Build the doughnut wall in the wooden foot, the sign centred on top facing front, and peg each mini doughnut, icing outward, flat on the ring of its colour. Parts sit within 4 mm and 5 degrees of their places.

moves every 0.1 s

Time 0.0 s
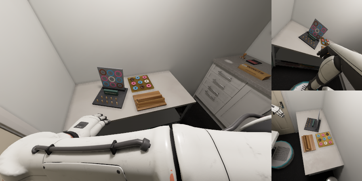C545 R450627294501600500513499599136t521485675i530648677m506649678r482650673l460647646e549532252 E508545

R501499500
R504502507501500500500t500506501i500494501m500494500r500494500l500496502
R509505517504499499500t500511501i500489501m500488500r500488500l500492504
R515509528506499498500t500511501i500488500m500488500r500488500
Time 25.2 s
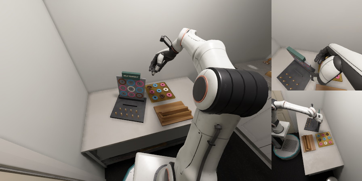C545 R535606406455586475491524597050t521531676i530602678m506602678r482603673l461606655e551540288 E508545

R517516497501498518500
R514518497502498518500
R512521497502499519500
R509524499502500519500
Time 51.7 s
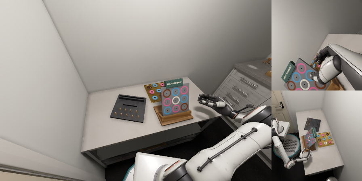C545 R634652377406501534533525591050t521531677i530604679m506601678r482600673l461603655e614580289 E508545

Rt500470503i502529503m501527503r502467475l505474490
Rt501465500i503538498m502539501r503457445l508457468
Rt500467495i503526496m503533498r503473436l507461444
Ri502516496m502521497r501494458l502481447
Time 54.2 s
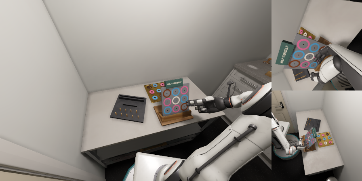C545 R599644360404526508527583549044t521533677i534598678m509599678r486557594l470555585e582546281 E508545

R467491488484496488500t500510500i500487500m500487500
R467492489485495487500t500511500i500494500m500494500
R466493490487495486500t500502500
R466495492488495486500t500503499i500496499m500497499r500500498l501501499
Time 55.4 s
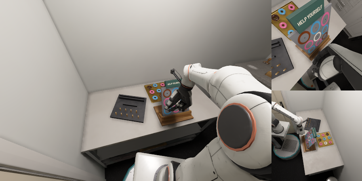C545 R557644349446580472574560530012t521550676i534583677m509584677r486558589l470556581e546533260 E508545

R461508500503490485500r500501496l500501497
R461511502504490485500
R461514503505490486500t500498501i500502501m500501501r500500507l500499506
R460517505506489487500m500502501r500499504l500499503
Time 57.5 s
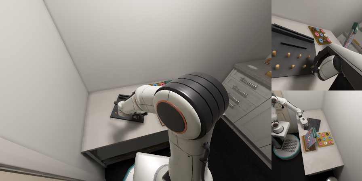C545 R507682358503600497564500577016t521548676i534585678m509585678r486557594l469555585e526538278 E508545

hold
hold
hold
R503499500
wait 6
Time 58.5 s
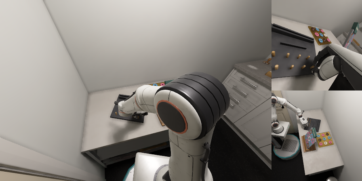C545 R507682358503600497564500577016t521548676i534585678m509585678r486557594l469555585e527538278 E508545

R501507502t500505500i500495500m500495500
R501513503500500499500
R501512503i500494500m500495500
R501505501t500504500i500494500m500495500
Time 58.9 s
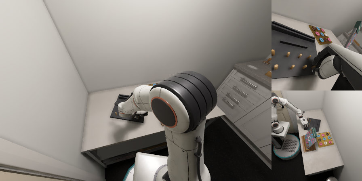C545 R507687359504600497564500577006t521553676i534580678m509580678r486557594l469555585e524540281 E508545

Rt500504500i500494500m500495500
R501500499t500504500i500495500m500495500
Rt500501499i500498499m500499499
Rt500504498i499498498m500499498r500500497l501501498
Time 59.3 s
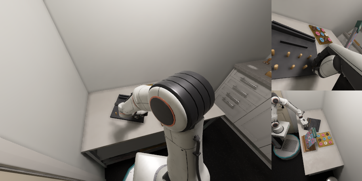C545 R507687360504600497564500577000t522555677i534575679m509576678r486557594l469555585e524540282 E508545

Rr500500496l501501496
Ri499498499m500498499r500500496
Rr500500496l500500496
Rr500501496l500501497
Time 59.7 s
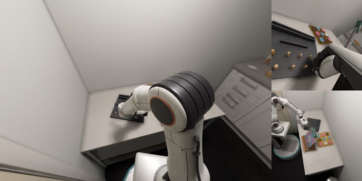C545 R507687360504600497564500577000t521556676i534575678m509576677r486557589l470556580e524540282 E508545

Rm500498500l500501497
Rr499501498
R501497499
R501488499
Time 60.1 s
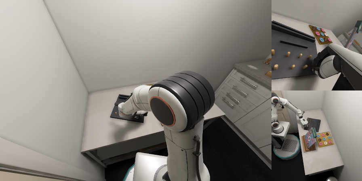C545 R507687359504600497564500577000t521556676i534575678m509576678r486558586l469557577e524540281 E508545

R501478499
R501473499
R501473499
R501478500
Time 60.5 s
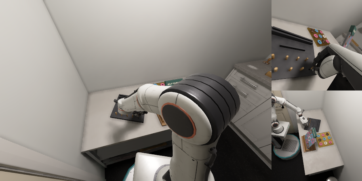C545 R507677359504600498564500577000t521556676i534575678m509576678r486558586l469557577e529537274 E508545

R501483500
R501488499
R501492499
hold
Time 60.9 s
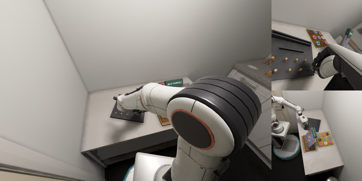C545 R508671359504600497564500577000t521556676i534575678m509576678r486558586l469557577e531535271 E508545

hold
hold
hold
B499499500
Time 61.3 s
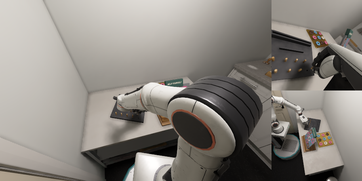C545 R508671360504600497564500577000t521556676i534575678m509576678r486558586l469557577e531535271 E508545

B492497500
R501499499 B480492500
B466486500
B454482501
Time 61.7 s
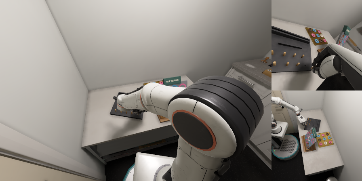C545 R508671359504600497564500577000t521556676i534575678m509576678r486558586l469557577e531535273 E508545

B448480501
B447479500
B452480500
B459483500
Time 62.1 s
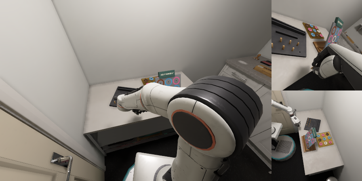C545 R507671360504600497564500577000t521556676i534575678m509576678r486558586l469557577e531535274 E508545

B471488500
B485494500
hold
hold
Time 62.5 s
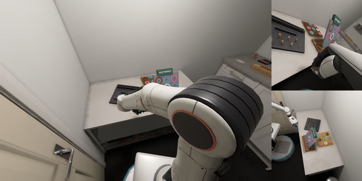C545 R507671360504600498564500577000t521556676i534575678m509576678r486558586l469557577e532535271 E508545

hold
hold
R503499500
R511497503500497503500
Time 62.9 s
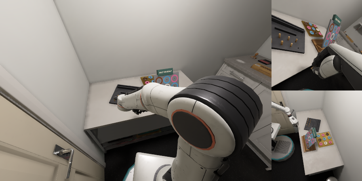C545 R508671360503600497563500577000t521556676i534575678m509576678r486558586l469557577e532535271 E508545

R521495507500494507500
R533493511501491509500
R540492514503489510500
R542492514505489510500
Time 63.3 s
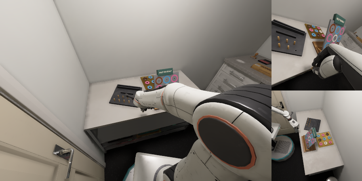C545 R521669365490599498551507586000t521556676i534575678m509576678r486558586l469557577e540533264 E508545

R542491514508490509500
R543491514510490508500
R542491514510490506500
R538492511510491504500
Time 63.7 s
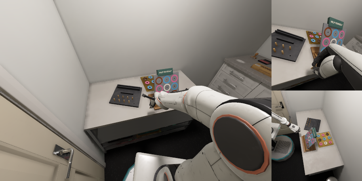C545 R537666372478597508537501593000t521556676i534575678m509576678r486558586l469557577e544533260 E508545

R535491510510492503500
R536490511512493502500
R541489513514492501500
R543492513515491500500
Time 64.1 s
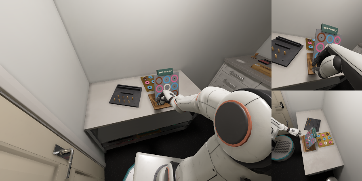C545 R552663378472594521524485596000t521556676i534575678m509576678r486558586l469557577e547533263 E508545

R543494513516491499500
R541496512517491498500
R539497511518491497500
R537498511518492496500
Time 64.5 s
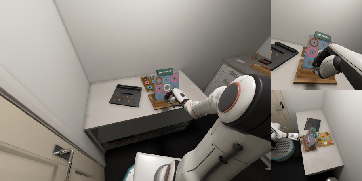C545 R569661384471587540509461592000t521556676i534575678m509576678r486558586l469557577e556536273 E508545

R535500510517493495500
R533501509517493494500
R532503509517493493500
R530504509517494493500
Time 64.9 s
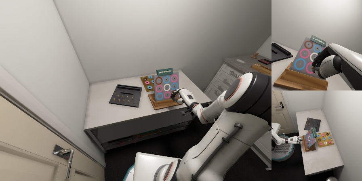C545 R583660389473577557495439579000t521556676i534575678m509576678r486558586l469557577e570542284 E508545

R528505508517494493500
R526506507517494492500
R525507507516495491500
R524508507516495491500
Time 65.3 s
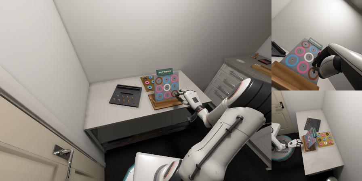C545 R594662393477565573480424561000t521556676i534575678m509576678r486558586l469557577e585553293 E508545

R522507507516495491500
R518509509515496491500
R514511514513497491500
R508512517510497493500
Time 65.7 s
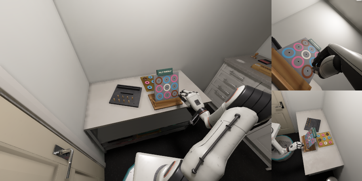C545 R602666398479551583466416543000t521556676i534575678m509576678r486558586l469557577e595566299 E508545

R501511517
R498509515502500499500
R497505510
R497503506
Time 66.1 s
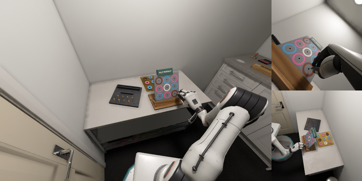C545 R601669404479549585464416540000t521556676i534575678m509576678r486558586l469557577e597573304 E508545

hold
hold
hold
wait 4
R498499499
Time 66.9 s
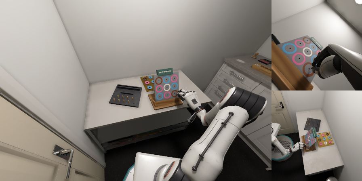C545 R601669405480549585464416540000t521556676i534575678m509576678r486558586l469557577e597573305 E508545

hold
hold
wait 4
R498500498
R497502496
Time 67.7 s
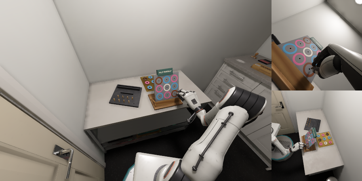C545 R600670404479549585464416540000t521556676i534575678m509576678r486558586l469557577e597573305 E508545

R496503495
R497503496
R497502499
R498501501
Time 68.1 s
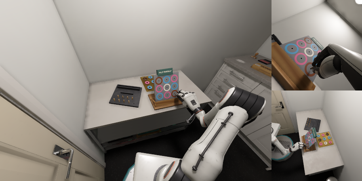C545 R599671404480549585464416540000t521556676i534575678m509576678r486558586l469557577e597574305 E508545

R499500503
R499499503
R499499502
R499499502
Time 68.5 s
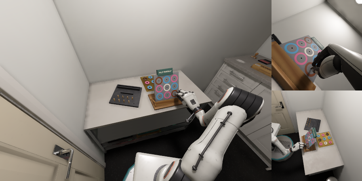C545 R599671405479549585464416540000t521556676i534575678m509576678r486558586l469557577e597574306 E508545

R499500502
R498501502
hold
hold
hold
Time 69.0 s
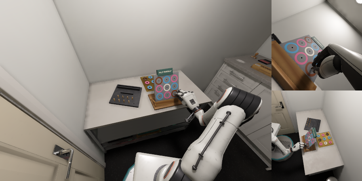C545 R599672406480549585464416540000t521556676i534575678m509576678r486558586l469557577e597575307 E508545

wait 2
R499501500501500500500
R499502501
R498503502502501500500
R498502502
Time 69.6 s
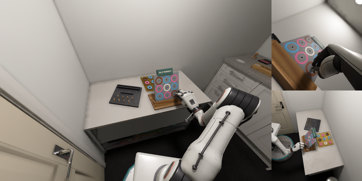C545 R599673407480548585464415539000t521556676i534575678m509576678r486558586l469557577e597576308 E508545

R498501501
R499500500
hold
R500499500
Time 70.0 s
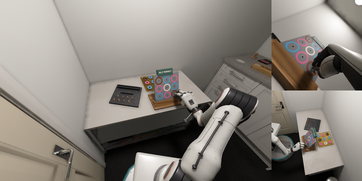C545 R598674407480547586465415539000t521556676i534575678m509576678r486558586l469557577e597577308 E508545

hold
hold
hold
R499499499
hold
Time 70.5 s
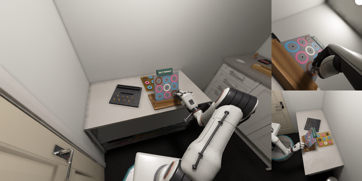C545 R598674407480547586465415539000t521556676i534575678m509576678r486558586l469557577e597577308 E508545

hold
hold
hold
hold
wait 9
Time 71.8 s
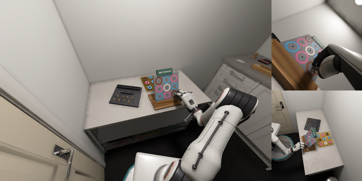C545 R598674407480547586465415539000t521556676i534575678m509576678r486558586l469557577e597577308 E508545

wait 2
Rr500501499
Rt500501500i499500500m500501499r500500501l501500501
Rt500496501i500505501m500505500r500500503l500500502
Rt500493500i501510500m500509500r500500505
Rt500493500i500509500r500501505l500499502
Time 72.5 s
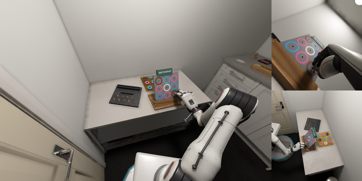C545 R598674407480548586465415539007t521552676i534580678m509581678r486558588l469557579e597577308 E508545

Rr500500503l500500502
R500498498r500500503l501500502
R502492488r500499502l501500502
R504485477l501500502
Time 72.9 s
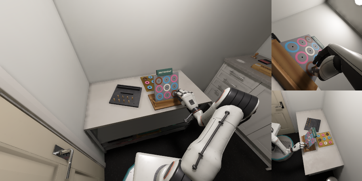C545 R599672406480547586465415539016t521548676i533586678m509585678r486558593l469557582e597576307 E508545

R496479472497497501500r500499501l500500502
R483475474493492503500l500499502
R471477484489489504500
R463481493487488504500l501499501
